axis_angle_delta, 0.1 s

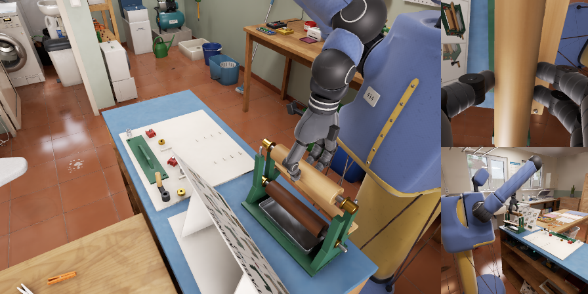R 491 146 1118, 1 -2 -100, -95 -33 0, 42, tips 0 -32 176, 15 32 178, -15 32 178. Base. Camera 830 580 1595, -21 -75 -62, -96 27 0

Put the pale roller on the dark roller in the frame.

position: 0.0 -0.2 -0.5; rotation: 0.86 -0.51 -0.01 0.3; gripper: 2.7; thumb: 0.0 2.1 -0.7; index: 0.0 -1.7 -0.5; middle: 0.0 -1.7 -0.5
base: 0.0 0.0 0.0
